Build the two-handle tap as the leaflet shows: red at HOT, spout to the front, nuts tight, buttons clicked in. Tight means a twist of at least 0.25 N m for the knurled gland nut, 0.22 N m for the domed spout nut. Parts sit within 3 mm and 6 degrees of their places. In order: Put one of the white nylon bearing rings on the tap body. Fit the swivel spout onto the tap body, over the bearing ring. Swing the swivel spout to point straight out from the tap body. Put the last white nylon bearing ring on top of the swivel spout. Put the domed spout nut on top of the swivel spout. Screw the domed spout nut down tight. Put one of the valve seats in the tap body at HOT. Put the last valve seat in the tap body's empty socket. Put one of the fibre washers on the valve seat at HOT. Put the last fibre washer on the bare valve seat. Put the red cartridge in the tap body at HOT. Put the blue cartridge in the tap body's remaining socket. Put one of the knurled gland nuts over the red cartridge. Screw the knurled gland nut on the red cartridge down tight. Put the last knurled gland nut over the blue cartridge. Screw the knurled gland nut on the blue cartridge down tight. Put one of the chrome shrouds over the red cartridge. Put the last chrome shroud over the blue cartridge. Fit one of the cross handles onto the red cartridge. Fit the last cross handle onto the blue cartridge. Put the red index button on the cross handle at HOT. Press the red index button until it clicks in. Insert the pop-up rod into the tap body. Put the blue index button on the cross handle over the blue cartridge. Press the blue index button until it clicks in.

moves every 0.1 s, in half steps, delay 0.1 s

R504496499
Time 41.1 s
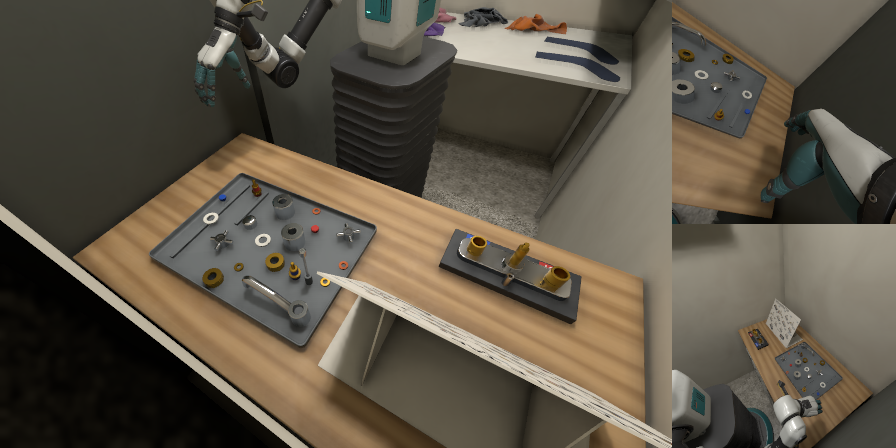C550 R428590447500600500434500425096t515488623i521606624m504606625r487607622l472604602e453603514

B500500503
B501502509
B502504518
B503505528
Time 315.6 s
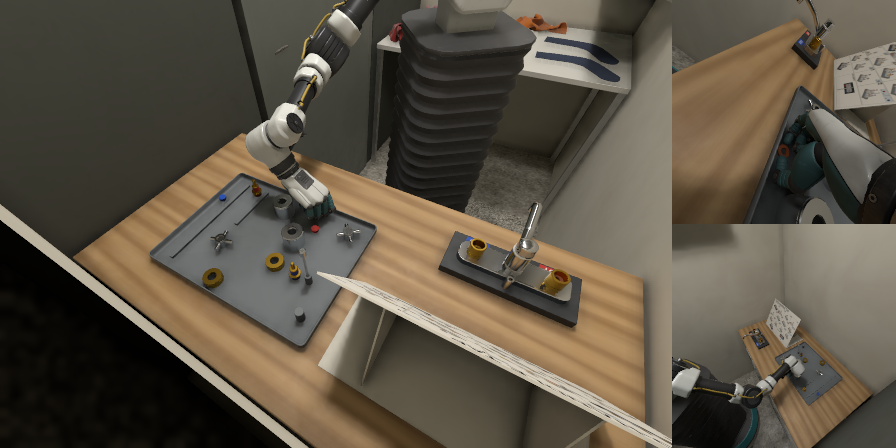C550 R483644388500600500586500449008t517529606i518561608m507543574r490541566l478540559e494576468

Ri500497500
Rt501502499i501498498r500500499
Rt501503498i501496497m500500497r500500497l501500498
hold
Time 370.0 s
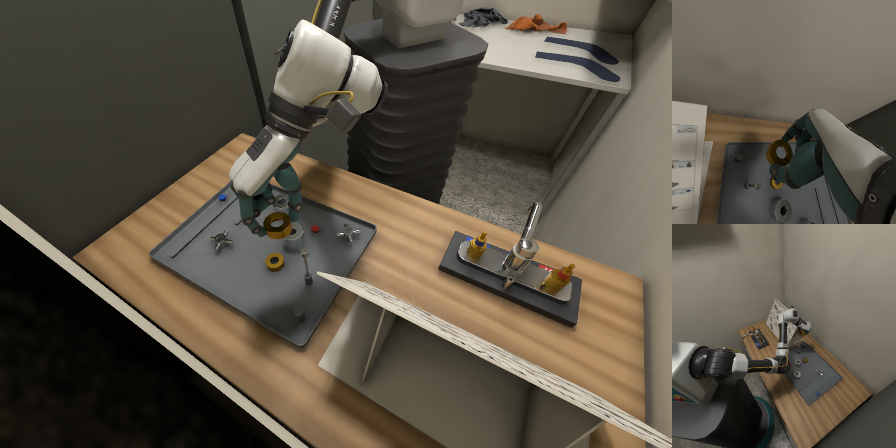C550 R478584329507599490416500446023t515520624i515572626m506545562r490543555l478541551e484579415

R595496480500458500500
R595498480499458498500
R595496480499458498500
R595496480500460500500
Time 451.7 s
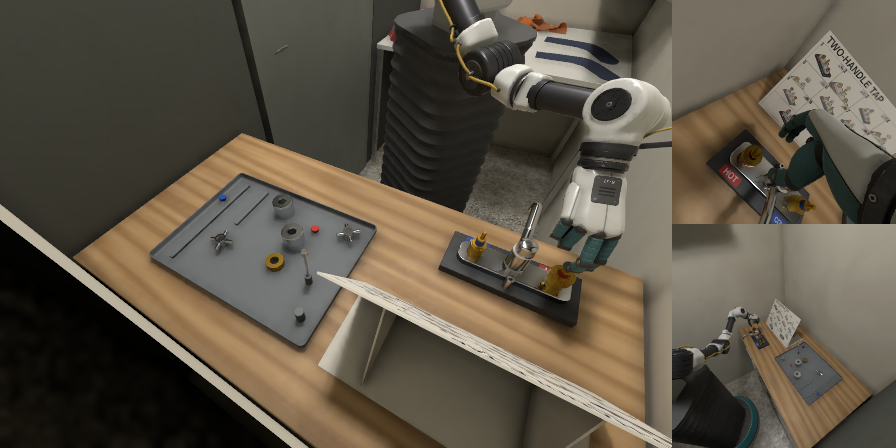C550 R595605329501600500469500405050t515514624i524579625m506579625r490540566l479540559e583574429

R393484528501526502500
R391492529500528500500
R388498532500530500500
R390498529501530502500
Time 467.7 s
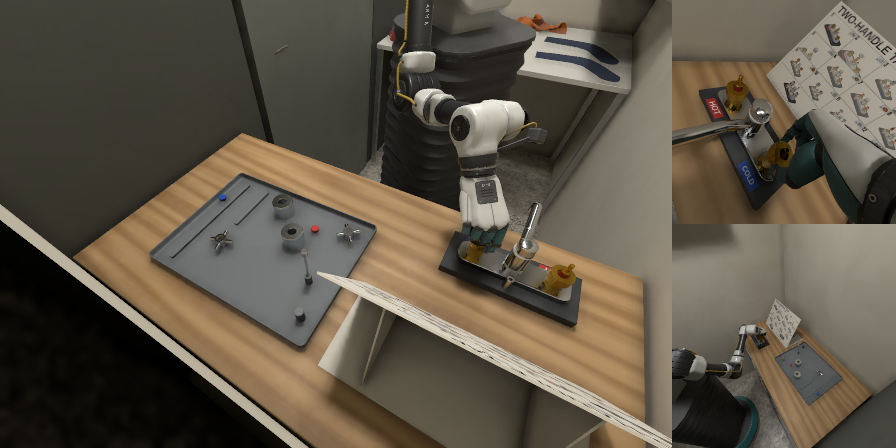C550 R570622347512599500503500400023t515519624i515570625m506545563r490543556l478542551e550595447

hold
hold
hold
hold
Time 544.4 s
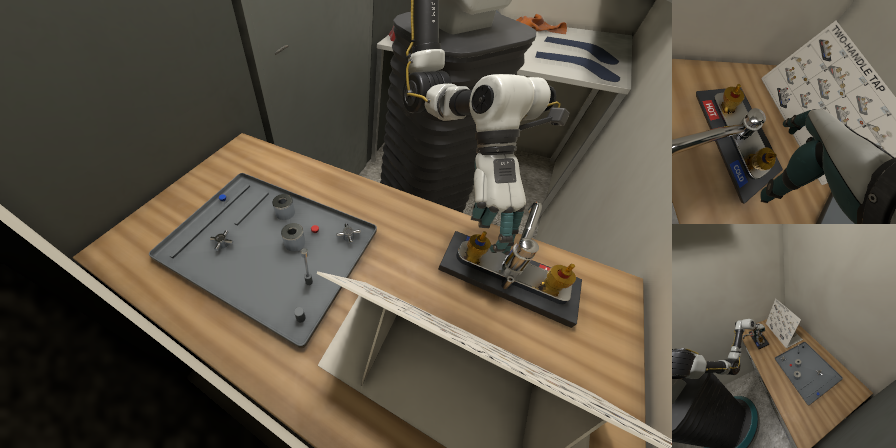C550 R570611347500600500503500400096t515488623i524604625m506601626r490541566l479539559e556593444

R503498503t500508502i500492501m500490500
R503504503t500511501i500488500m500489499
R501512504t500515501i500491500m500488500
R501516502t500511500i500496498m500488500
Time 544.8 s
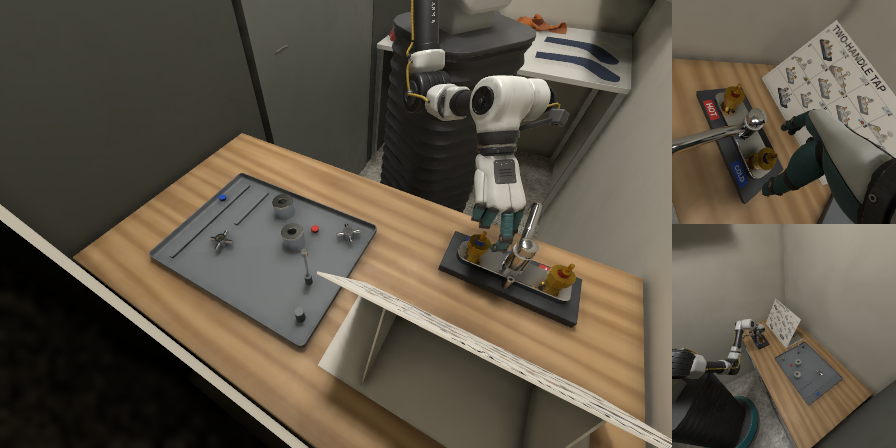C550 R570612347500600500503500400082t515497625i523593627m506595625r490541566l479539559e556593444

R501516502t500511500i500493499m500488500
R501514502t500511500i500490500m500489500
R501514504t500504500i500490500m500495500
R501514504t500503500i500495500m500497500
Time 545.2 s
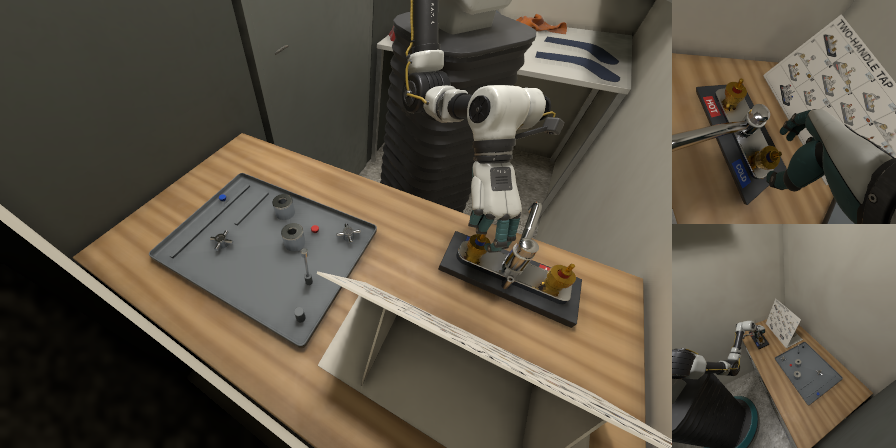C550 R570616347500600500503500400057t515511625i524584626m506581625r490541566l479539559e556594445

R501516504t500500499i500500499
R501516502t500505500i500499500m500497500r500500499l500500499
R501516502t500499500m500499500r499500500l500499500
R501514502t500504500i500496500m500498500l500500499
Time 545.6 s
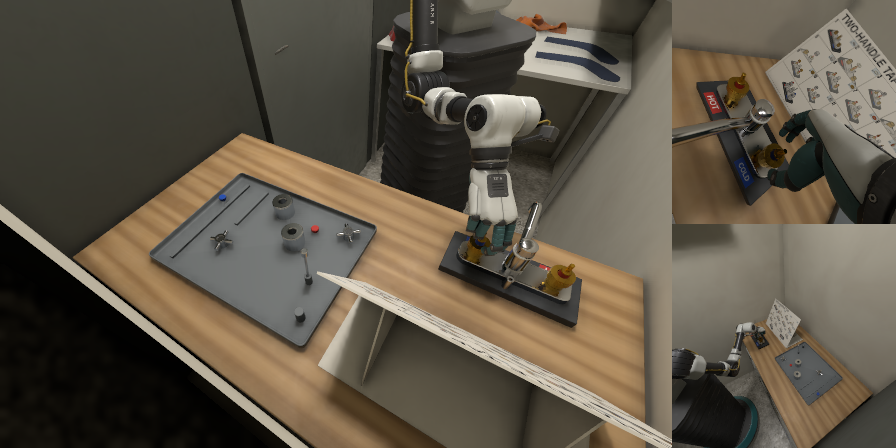C550 R570620347500600500503500400051t515513624i523581625m506578625r490540565l479539559e556595447

R501514504t500501500i500499500m500501500r500500501l500500501
R501514504t500501500
R501514504m500502500
R501514502
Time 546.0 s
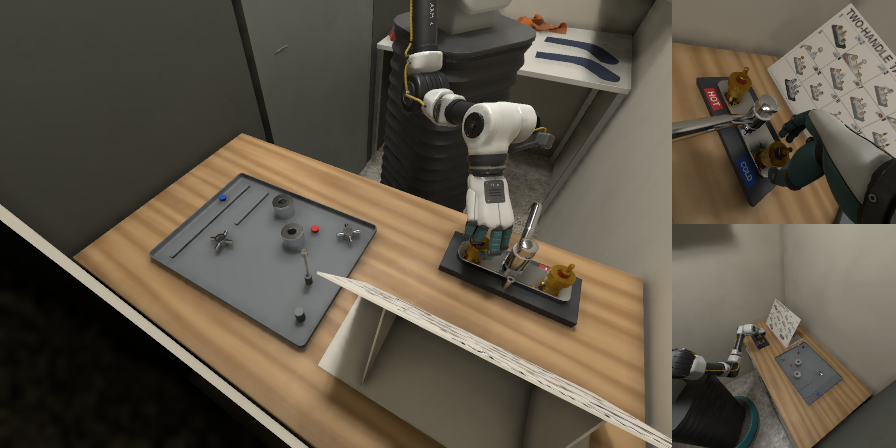C550 R570623348500600500503500400050t515514624i523579625m506579625r490540566l479539560e556595448

R501512502
hold
hold
hold
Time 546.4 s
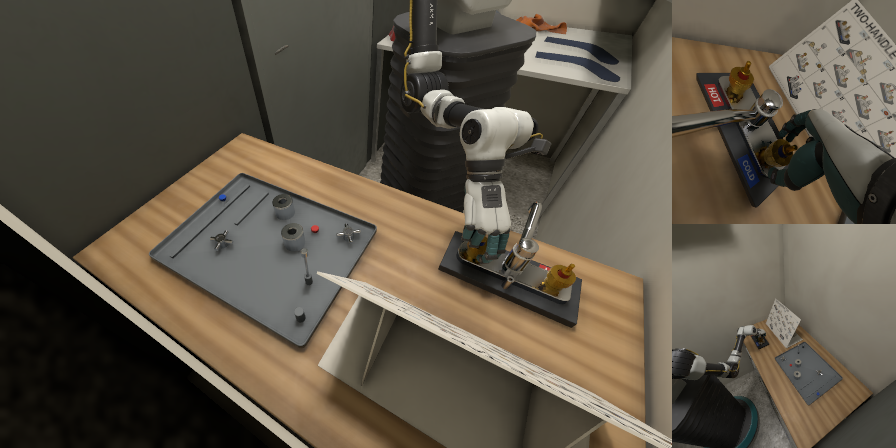C550 R570626348500600500503500400050t515514624i523579625m506580625r490540566l479539560e556596448

hold
Rt500503500i500498500m500498500
Rt500505500i500495500m500495500
hold
Rt500505500i500495500m500495500
Rt500504500i500495500m500495500
Rt500504500i500495500m500495500
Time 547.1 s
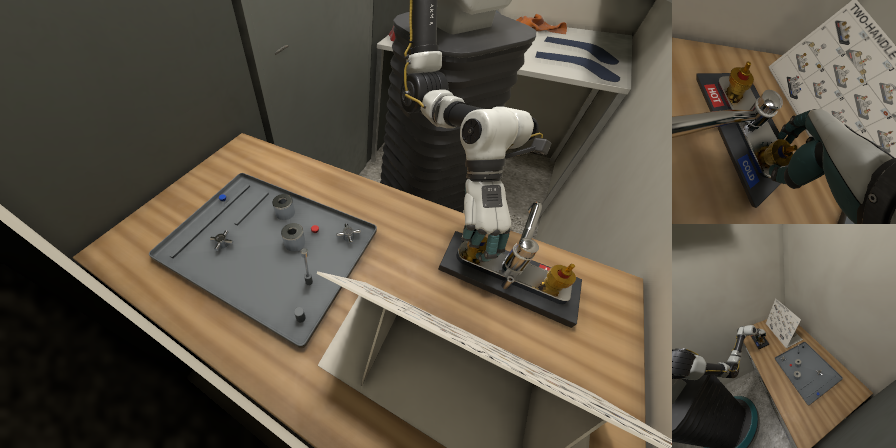C550 R570626348500600500503500400039t515519625i523574625m506574625r490540566l479539560e556596448

Rt500499500i500495500m500495500
Rt500508498m500496499r500500499l500500499
Rt501522495i499491498m500491497r500500497l500500497
Rt503534489i498486495m499486494l501500497
Rt503534488i498485495m499485494r500500497
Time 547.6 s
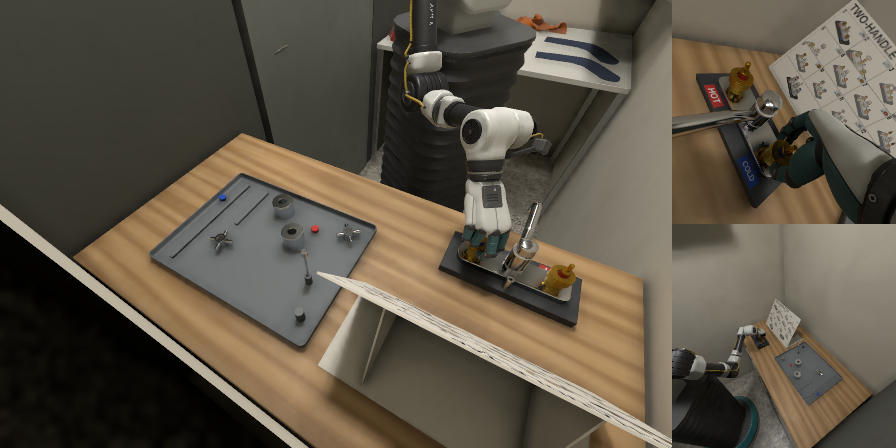C550 R570626347500600500503500400035t516521624i524570626m506571625r490540565l478539559e556596448

Rt503534488i498483495m499483494r500500497l501501497
Rm500483494
Rr500500497l500500498
Rr500500497l500500498
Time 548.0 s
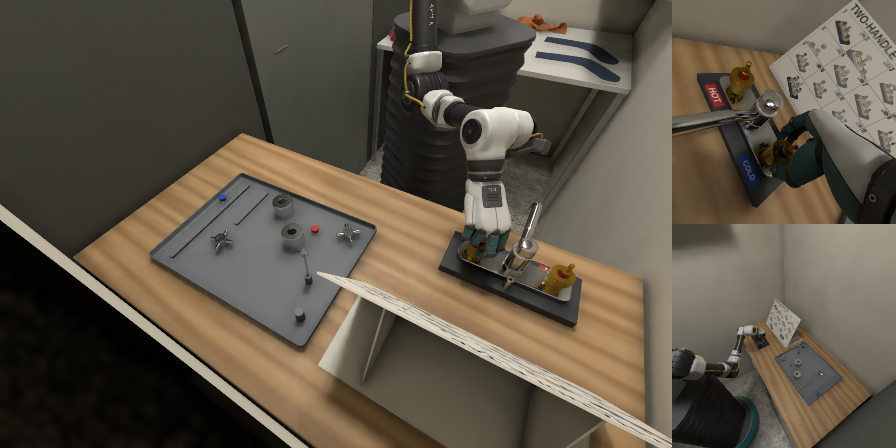C550 R570626348500600500503500400033t516522624i524570625m506571625r490540561l479540555e556596448

hold
Rt502534488r500501497l500501498
hold
R501496502498502501500
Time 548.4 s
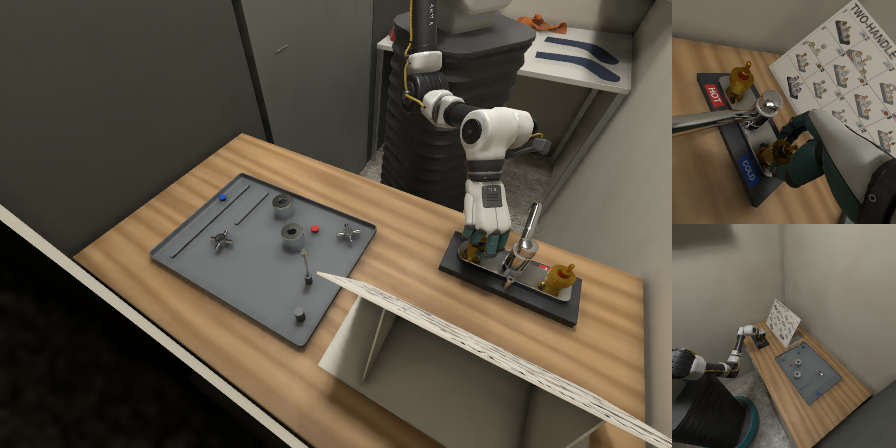C550 R570626348500600500503500400033t516522624i524570625m506571625r490540558l479540553e556596448

R501496502498510501500r499501499l500501499
R501496502500518500500
R501496502500522500500
R501496502500522500500r500501499
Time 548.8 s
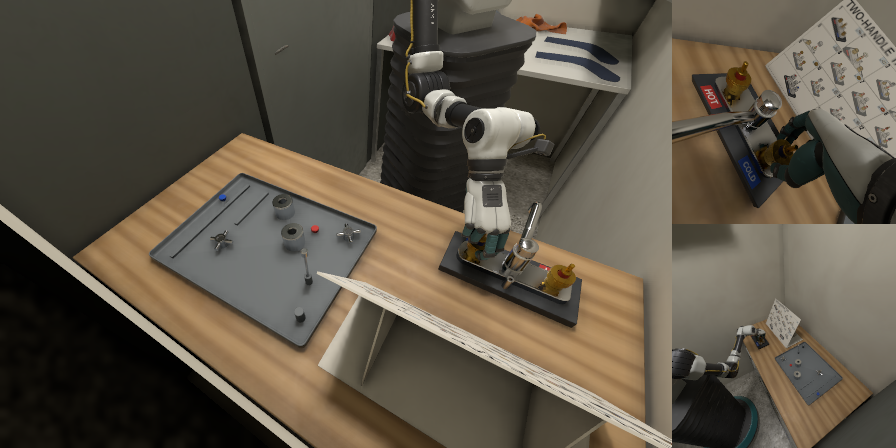C550 R570626348500600500495500400033t514522624i524569625m506571625r490542557l478541551e558596449

R499496503500522500500
R499496503500522500500t507534488m499482493r500501499
R499496503500518500500
R499496503500512500500t510534488m499481493
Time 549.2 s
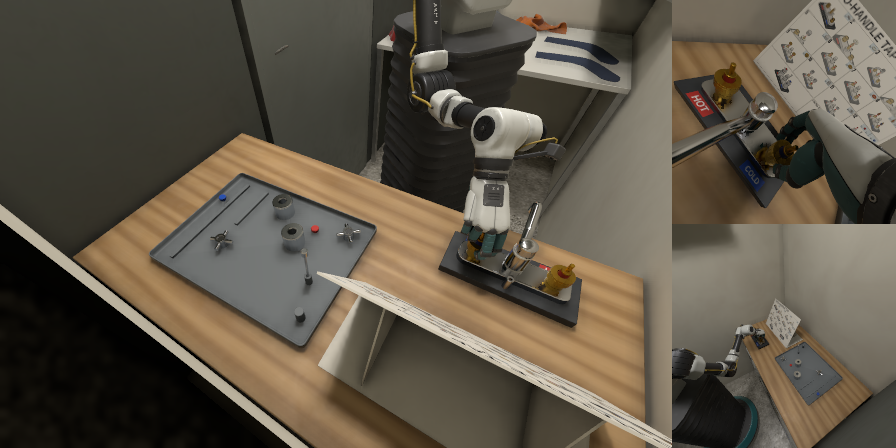C550 R571626348500600500481500402033t510523624i524569625m507572625r490543556l478542551e561596449

R499496503500510500500
R499496503501508502500t512534488
R499496503501510502500
R501496502500498500500
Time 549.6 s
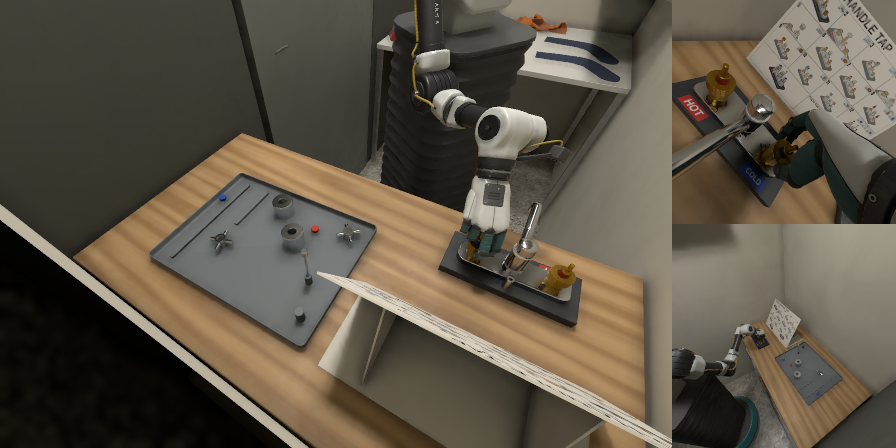C550 R571626348500600500476500403032t510523624i525569625m506572625r490543556l478542551e562595448

Rt513534488
hold
hold
Rt513534488i496484495
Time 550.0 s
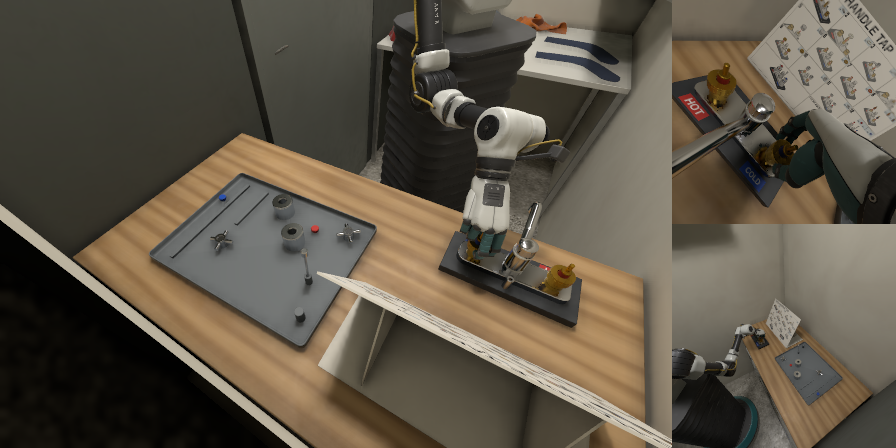C550 R570626348500600500478500402032t511523624i525569625m506571625r490543556l478542551e561595448

Rt508520495i498491498m500489497
Rt501502500i500499500m500499500
Rt499498500i500502500m500502500
Rt500497500i500504500m500504500
Rt501492500i500509500m500509500r500499502l500499502
Rt503491500i499510500r500499504
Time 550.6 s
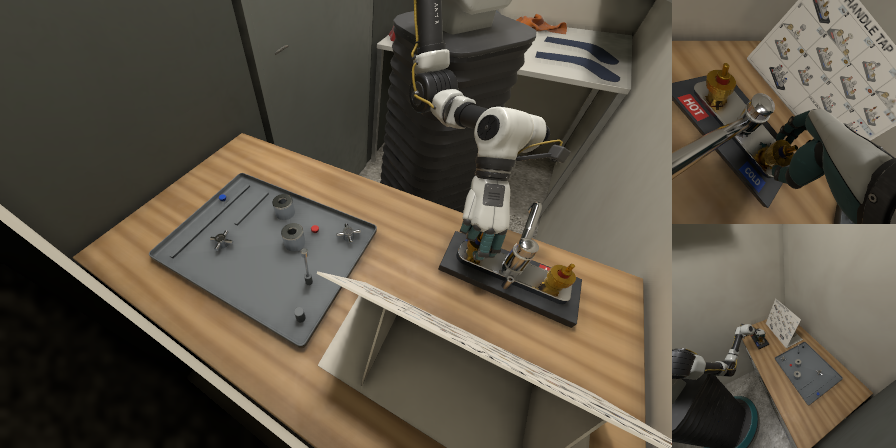C550 R570626347500600500478500403039t511519624i525572625m506575626r490543556l478541551e561595448

Rt503495500i499506500m500503500l501498505
Rt502500500r500499506l501499503
Rt501502500
Rr500499505l500500502
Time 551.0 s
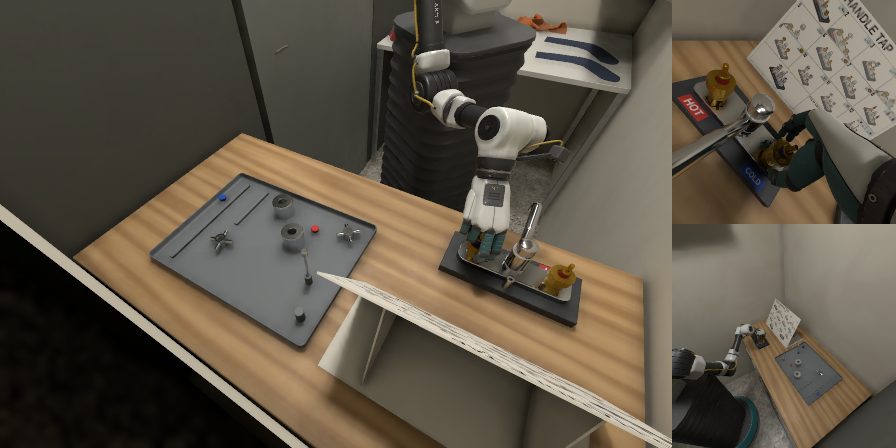C550 R571626347500600500477500403052t514513624i524580625m506580626r490541561l479540555e562595448

R501486504r500500502
R499468504r500500502l500500502
R481460506500504500500l500500502
R444468511500514500500
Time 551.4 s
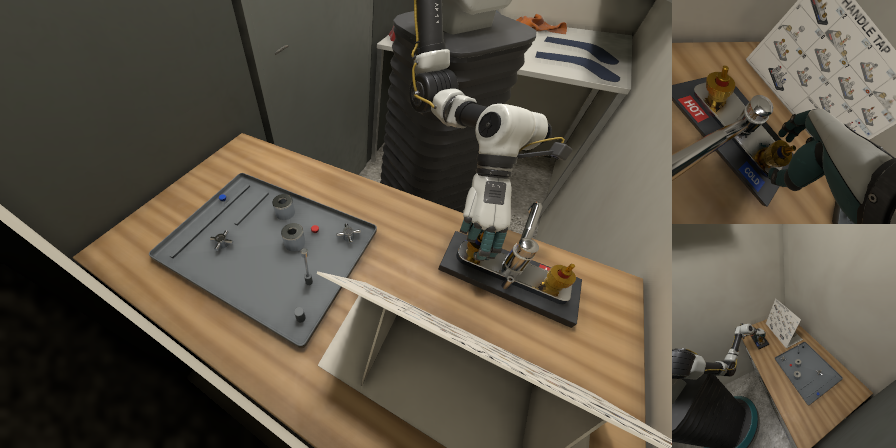C550 R570624348500600500477500403051t514514624i524580625m506580626r490541565l478539557e562595448

R413482517500522500500
R399490520500524500500l501500501
R409496519500522500500
R433496515500516500500
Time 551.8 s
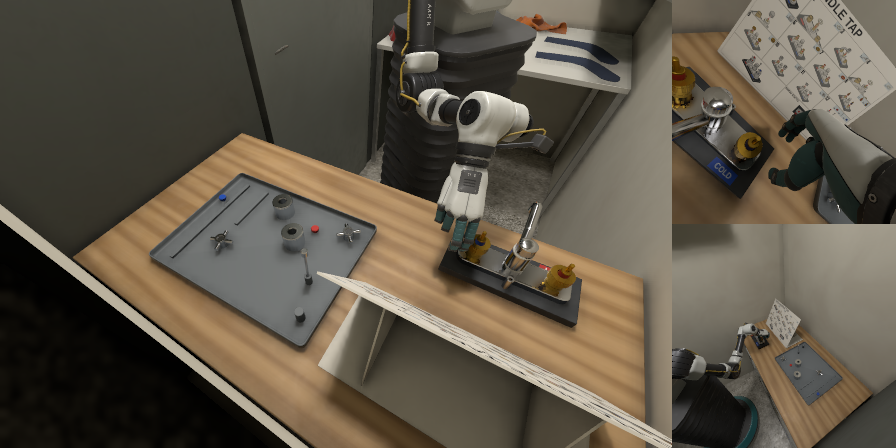C550 R553619351501600500463500407051t514514624i524580625m506580626r490541566l479539559e546596449

R461496509500510500500
R485496505
hold
hold
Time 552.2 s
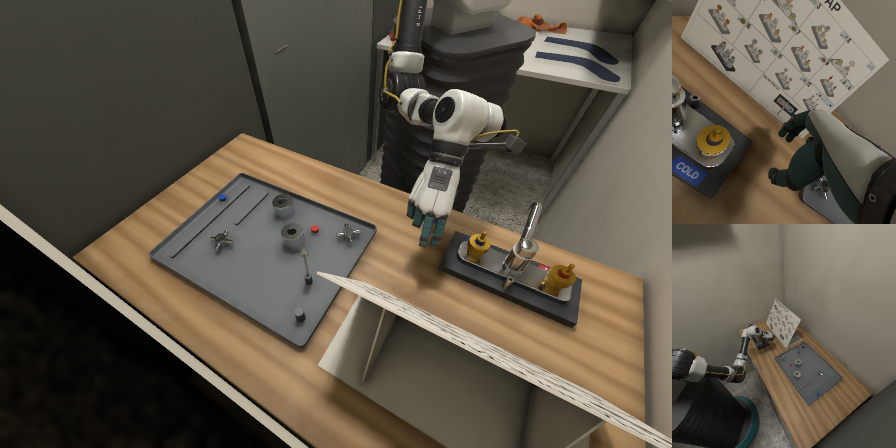C550 R546619352501600500458500409051t514514624i524580625m506580626r490541566l479539559e542596450

R501496502
Ri499500500
Rt501498501i499503501m500496498
Rt501490501i497511501m499482489
Rt500481500i494519500m499468471
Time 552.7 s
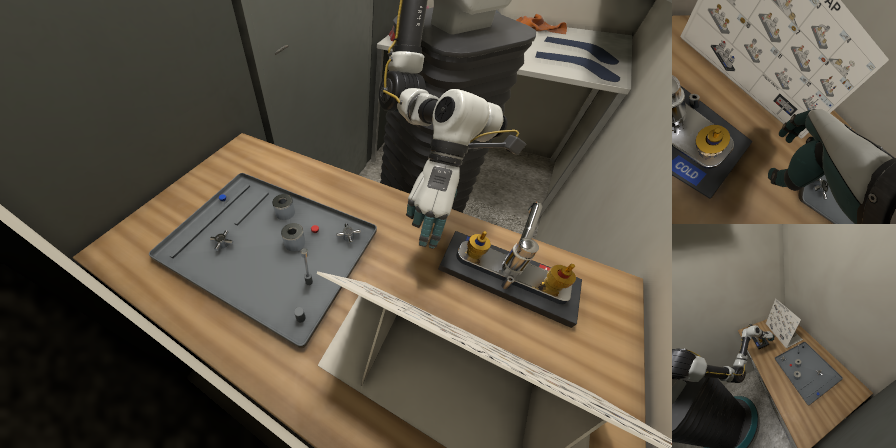C550 R545619352501600500458500409053t515511625i523584626m506573622r490541566l479539559e542596450

Rt500478498i494521498m500472461
Rt500483497i494514497m501484463
Rt500491498m501495478
Rm500499491
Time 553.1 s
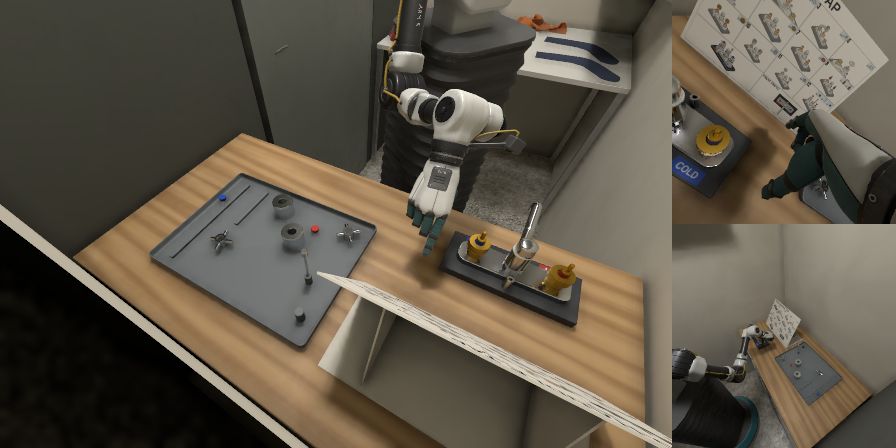C550 R546619352501600500458500409069t515490623i516604624m506544580r490541566l479539559e542596450

Rm500499497
hold
Rm500500499
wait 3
R480498505500506500500t500511501i500495500
R456498509500512500500t500517501i500489500
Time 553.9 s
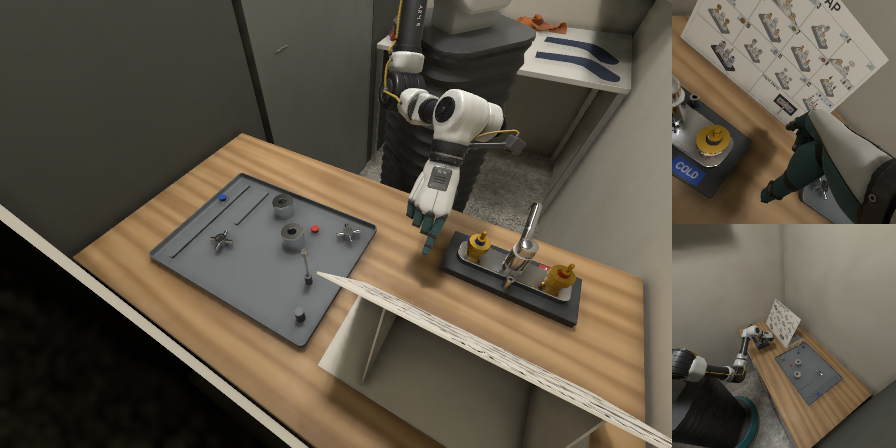C550 R546619352501600500458500409070t515488623i515601625m506544574r490541566l479539559e542596450

R427496515500518500500t500515501
R405496518500524500500t500506500i500495498
R389496521501526502500t500503500i500503499
R385496523501528502500t500509500i500496500m500500499r500500499l500500499
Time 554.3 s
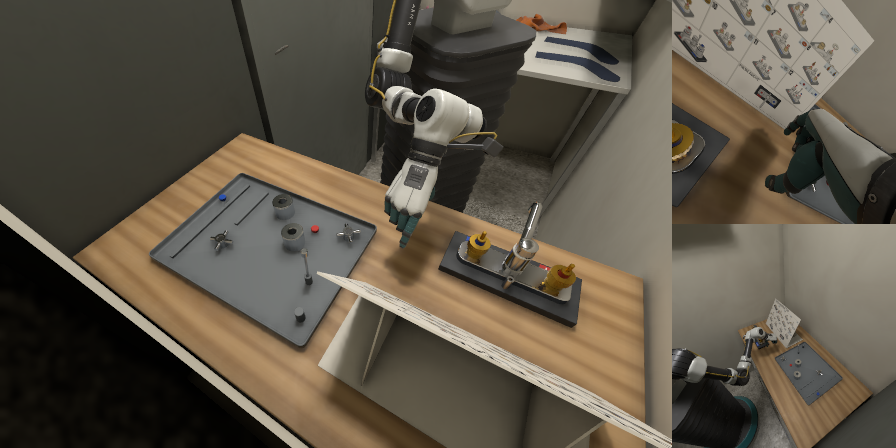C550 R529620355501600500445500416048t515504624i515590625m506544574r490541566l479539559e525592452

R387494522498528501500t500504500m501500500r500499500l500499500
R387496522498528501500t500504500i500493500m500500499
R387496522501528502500t500498500i500498500m500500501r500500501l500500501
R386496520503528501500
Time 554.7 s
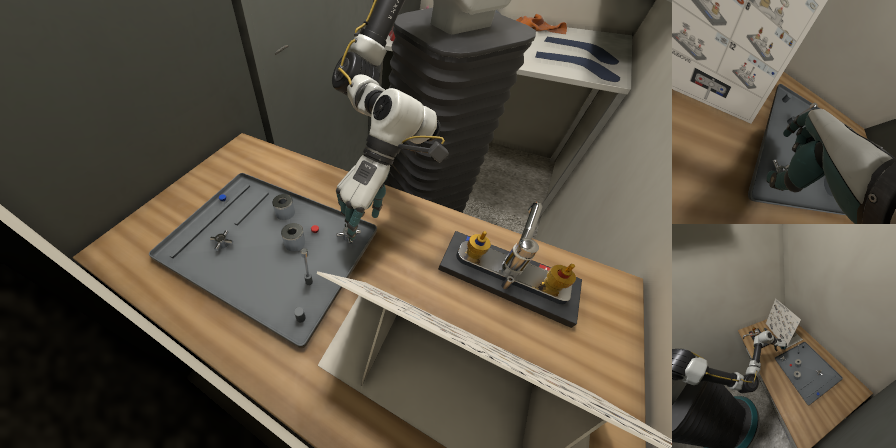C550 R508620358500600499432500427040t515509624i515586625m507544574r490540566l479539559e509586456

R386496520500528500500
R384496521500528500500
R391498521501528502500
R403500519501524502500m500500499
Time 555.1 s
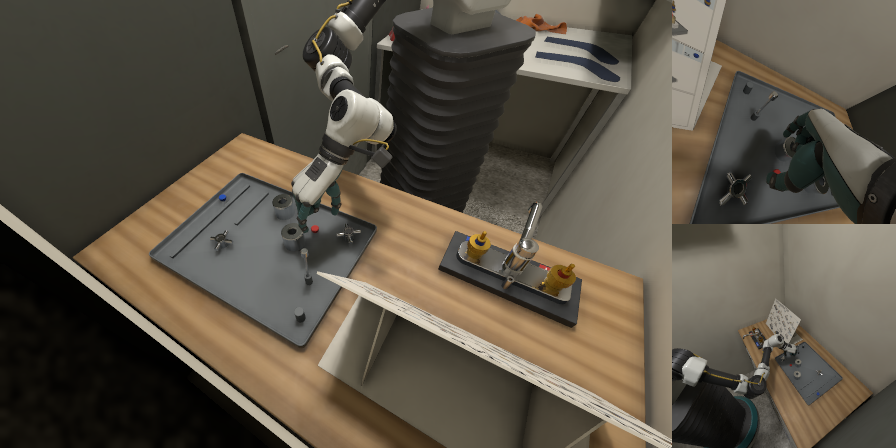C550 R485620362500600500419500442042t515508624i515585625m506544575r490540567l479539560e493572458

R439512513501516502500
R473520507
R496520501
R500512500
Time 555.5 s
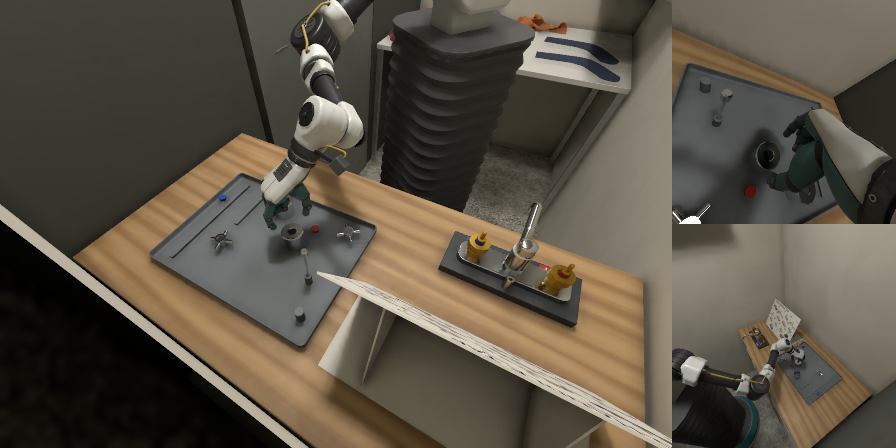C550 R470623365500600500412500452042t515508624i515585625m506544574r490540567l479539560e489568459

hold
hold
hold
hold
hold
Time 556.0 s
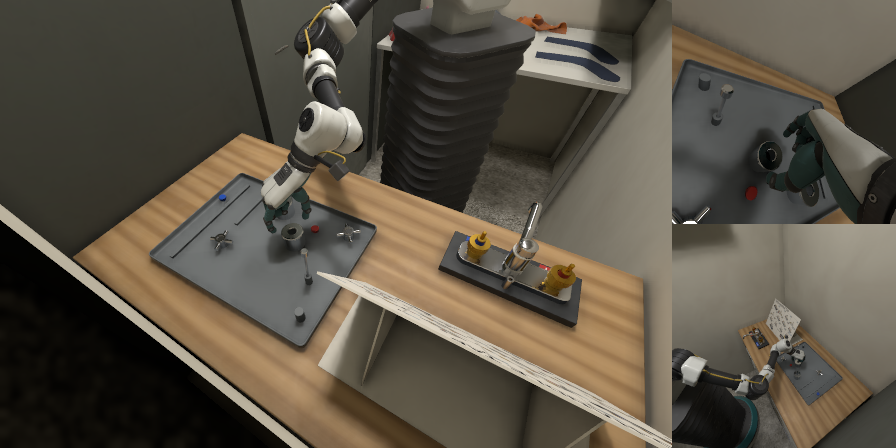C550 R470624365499600500412500452042t515508624i515585625m506544574r490540567l479539560e490569459

R504514499499500498500
R504530499
R504536499
R504532499
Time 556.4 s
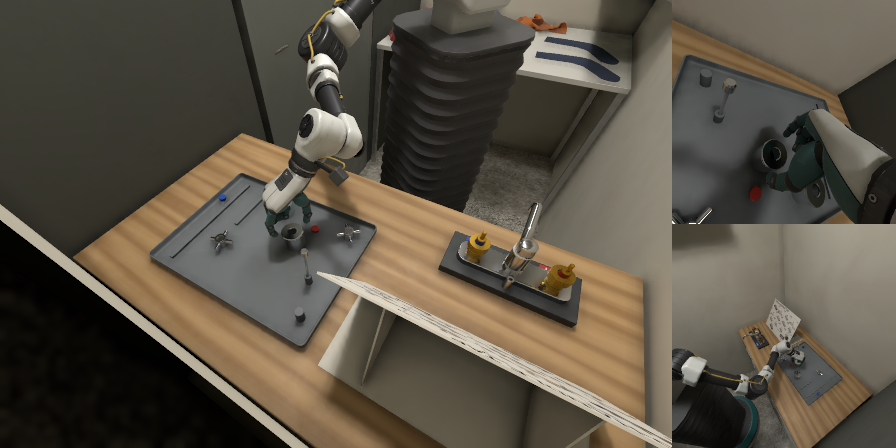C550 R470629364500600500412500452042t515508624i515585625m506544574r490540567l479539560e492571458

R502518499
R502504499498500501500
hold
hold
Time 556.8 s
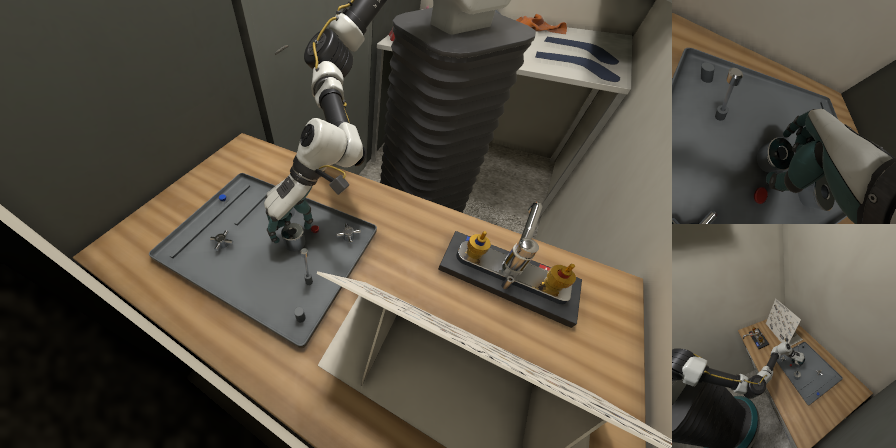C550 R470632364500600500412500452042t515508624i515585625m506544574r490540567l479539560e495575458

hold
Rt500505500i500494500
hold
Ri500495500
Rt500504500i500495500
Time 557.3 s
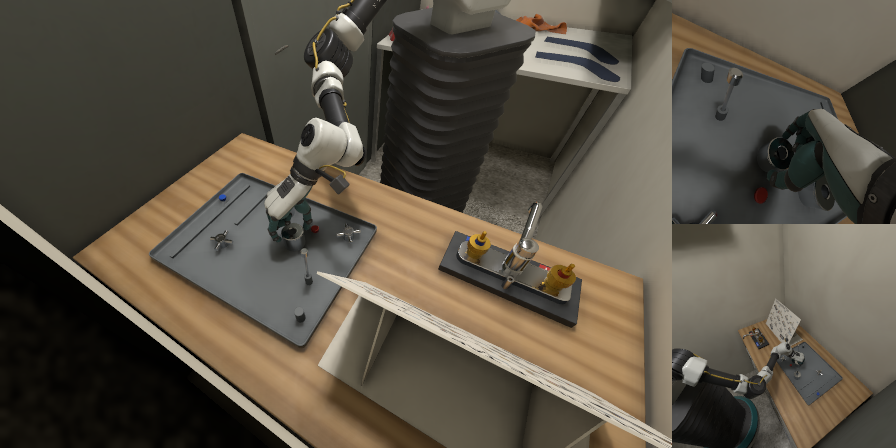C550 R470632364500600500412500452035t515512624i515580625m506544574r490540567l479539560e495575458

Ri500495500
Rt500503500i500495500
Rt500501500i500499500
Rt500505500i500495500m500500499r500500498l500500499
Rt501510499i501491499m500500497r500500497l501500497
Rt501512499i501489498r500500497
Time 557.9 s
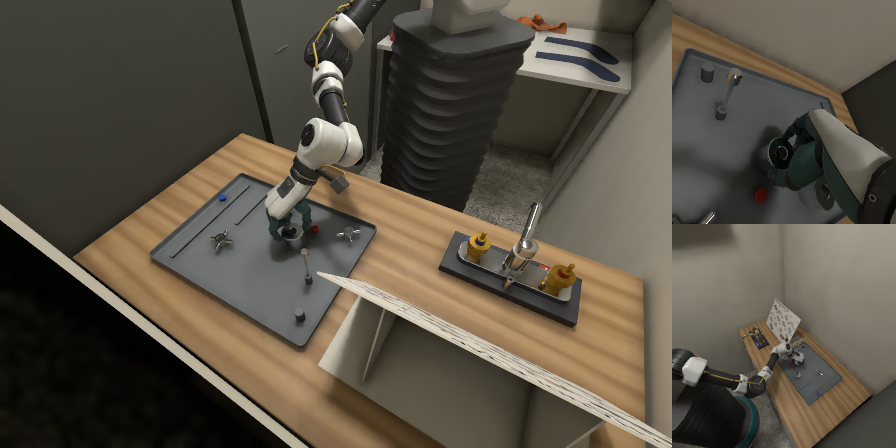C550 R470632364500600500412500452032t515514624i515577625m506544574r490540566l479539560e495575458

Rt501513498i501487498m500500497r500500497l501501497
Rm500500497r500500497l501500497
R501486502m500500497r500500497l500500498
R503468501m500500497r500500497l500500498
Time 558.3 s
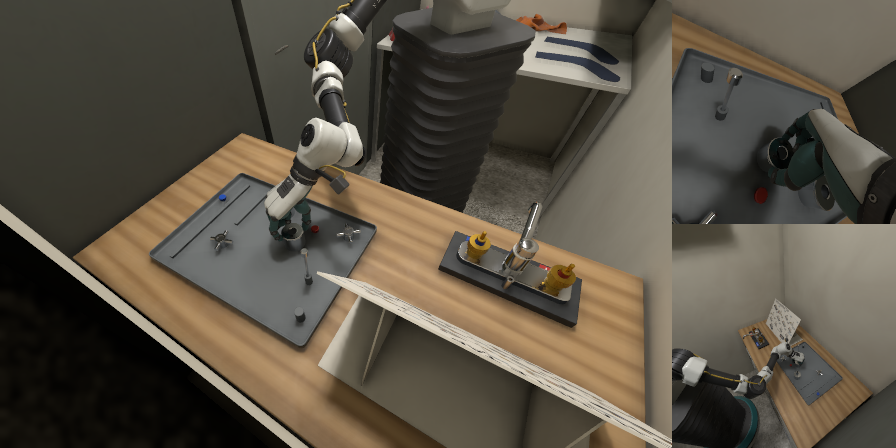C550 R470632364500600500412500452030t515515624i515576625m506544570r490540562l479540556e495575458

R504444501
R508426499500498500500m500500497r500501497l500501498
R522418497500494500500
R539418491500488500500t500512499m500500497l500501498
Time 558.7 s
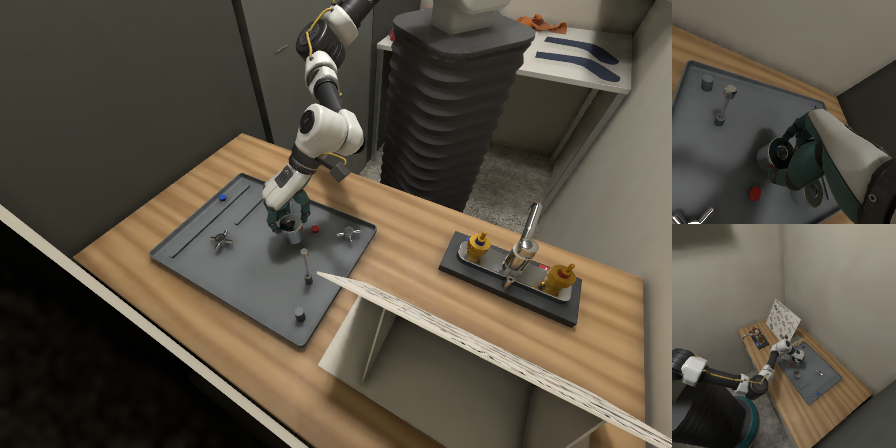C550 R471623364500600499413500451029t515515624i515576625m506544566r490540559l479540554e490568458

R562430485502482499500m500501498r499501498
R584448480502476499500
R601464474500472500500
R609478471500470500500m500500499r500502499l500501499
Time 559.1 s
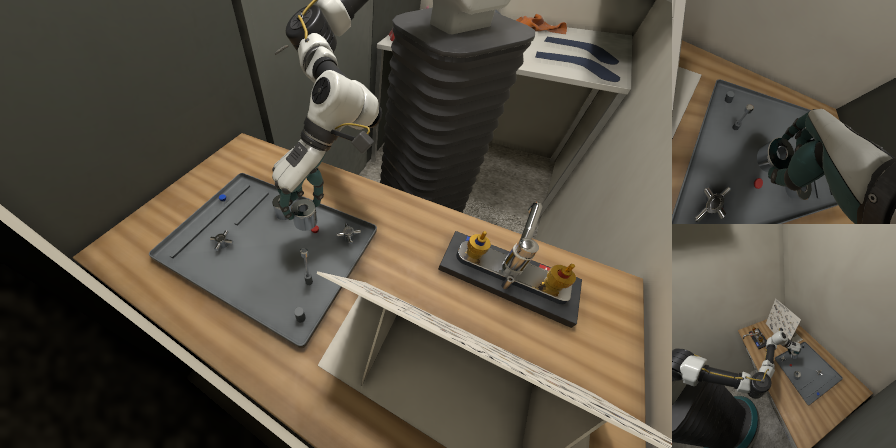C550 R482610361500600500419500442030t515515624i515575625m506545564r490541557l478541552e487563456

R610484471500470500500
R610486471500470500500
R612486470500468500500
R612486470500468500500
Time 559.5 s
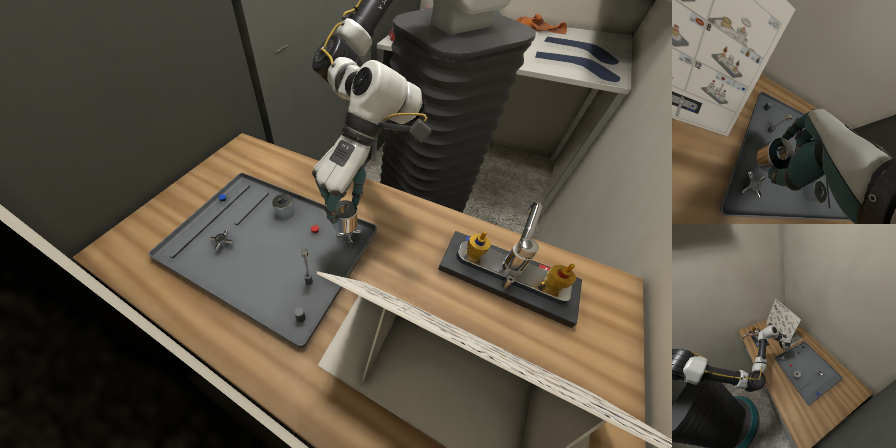C550 R504606355500600500433500426030t515515624i515575625m506545563r490543556l478542551e503578451

R611486472500470500500
R609486473500470500500
R609486473500468500500
R611486472497468499500
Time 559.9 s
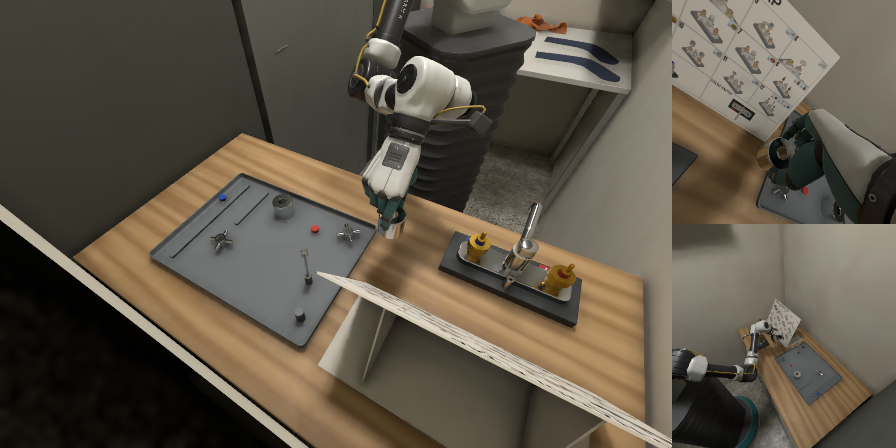C550 R529604348500600500453500412030t515515624i515575625m506545563r490543556l478542551e529588442

R609484473497470499500
R611484472500470500500
R609484473500470500500
R611486472499468498500
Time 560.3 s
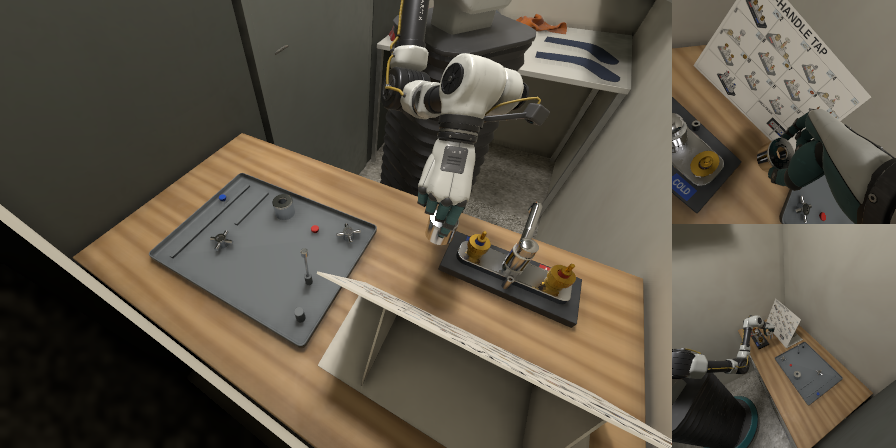C550 R548602343500600500471500404030t515515624i515575625m506545563r490543556l478542551e544589437

R609486473497468499500
R609484473500468500500
R609484473500470500500
R609484473500470500500
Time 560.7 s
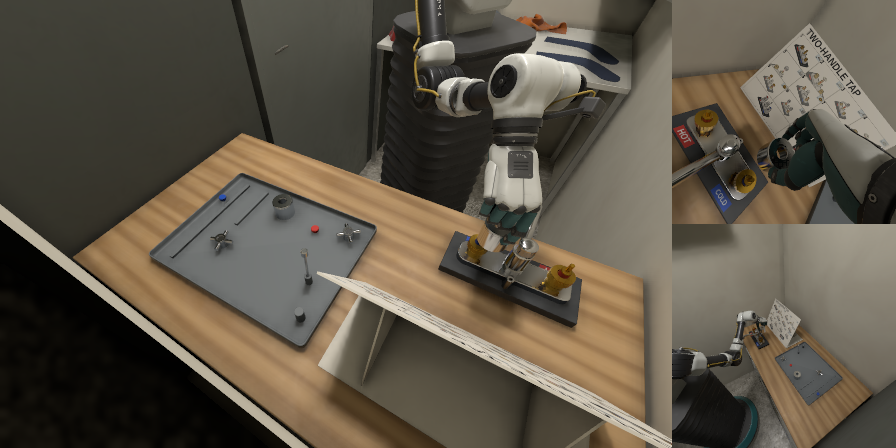C550 R571600336500600500493500400030t515515624i515575625m506545563r490543556l478542551e561585432

R610490475497470499500
R607498474497470499500
R594522478499474498500
R571552484500480500500
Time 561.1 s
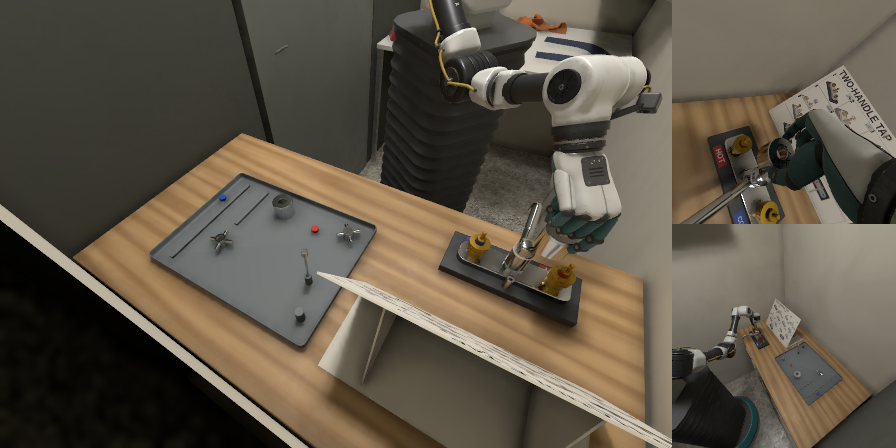C550 R593599330500600500514500401030t515515624i515575625m506545563r490543556l478542551e575577428

R542564492500488500500
R516552499
R503530501497498499500
R499516504
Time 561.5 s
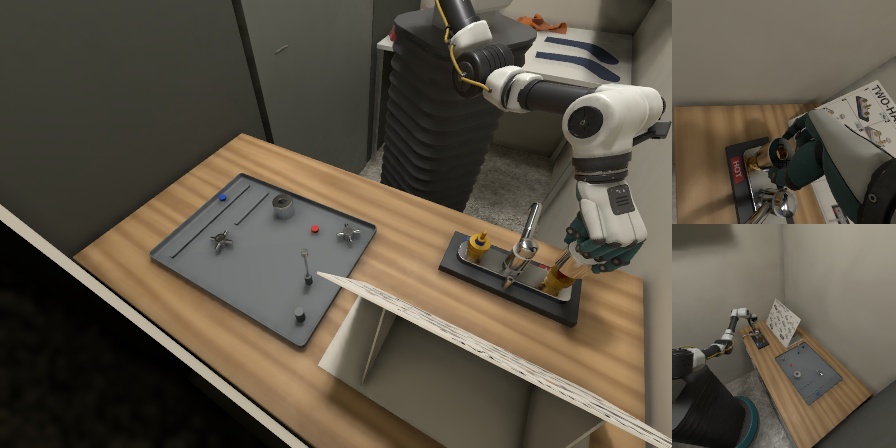C550 R603609328500600501524501403030t515515624i515575625m506545563r490543556l478542551e579574427

R501508504
Rt499513498i502488498
hold
hold
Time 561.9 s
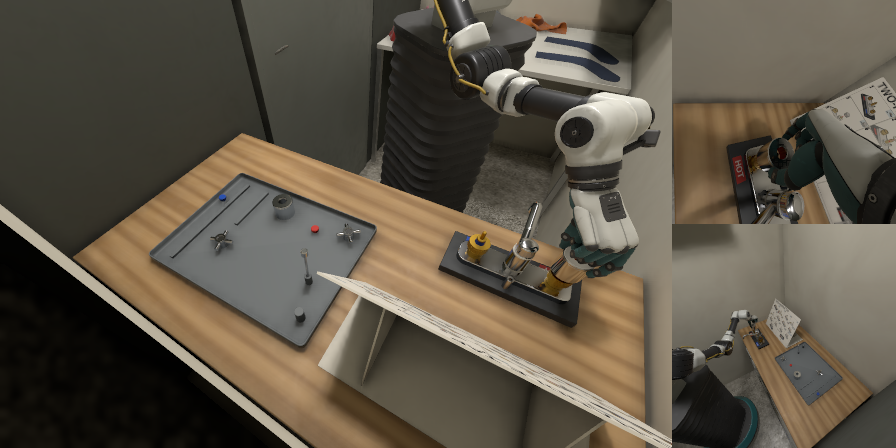C550 R603612328501600500524500403030t515515624i515575625m506545563r490543556l478542551e579575428

hold
hold
hold
Rt502512499
hold
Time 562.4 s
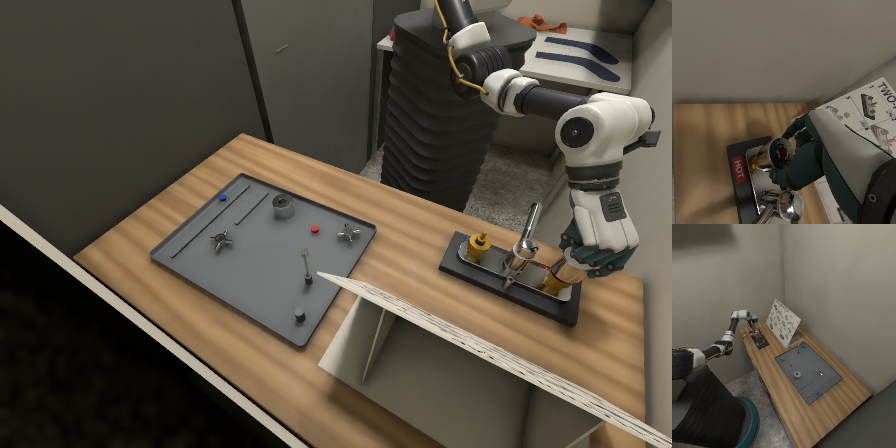C550 R603612328501600500524500403030t513515624i516576626m506545563r490543556l478542551e579575428

hold
hold
hold
R499494504
hold
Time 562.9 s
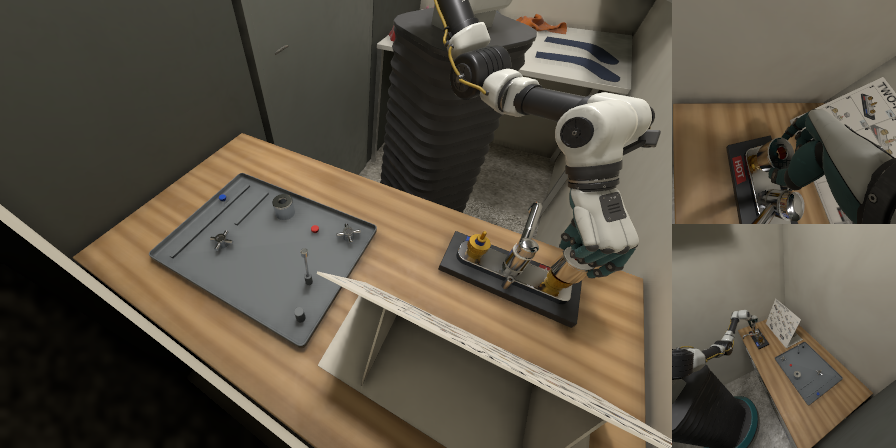C550 R603612328501600500524500403030t514515625i516575625m506545563r490543556l478542551e579575428

hold
R501496502
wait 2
R501498502
R501502502
R500504500501502502500
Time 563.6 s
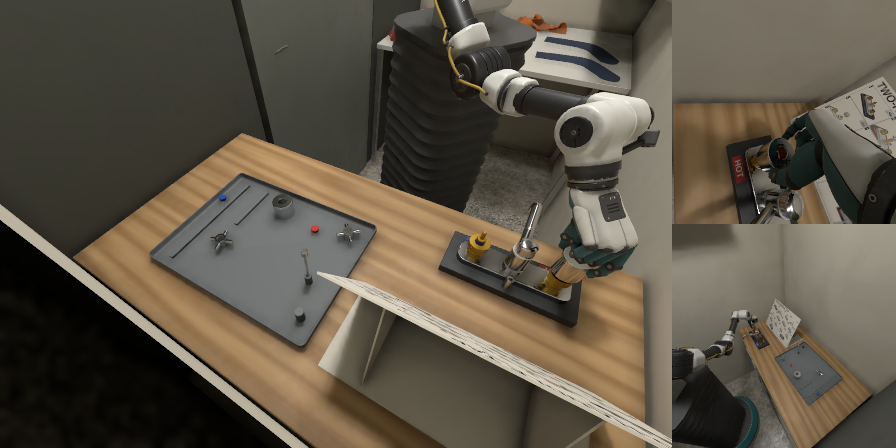C550 R603612328501600500524500403030t514515625i516575625m506545563r490543556l478542551e579575428

R502506499t502513498
R503508501
R501510504
R501508504
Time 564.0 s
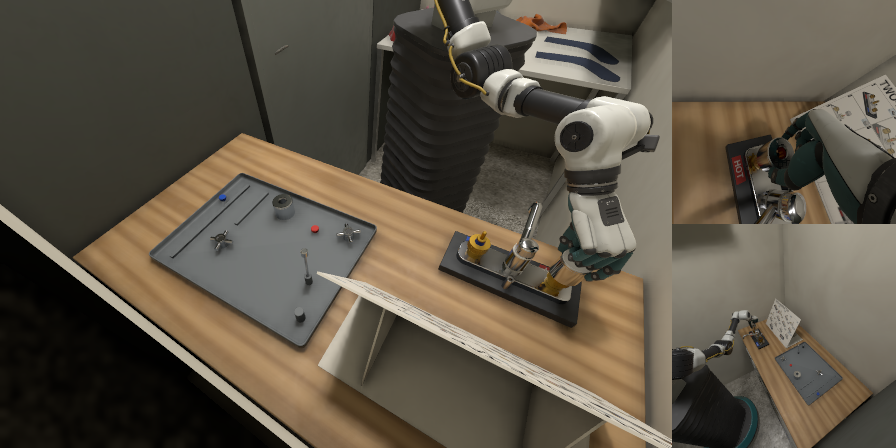C550 R603614327500600500523500403030t515515624i516576625m506545563r490543556l478542551e579575428

R501506502
R501506502
R501508504
R501508504
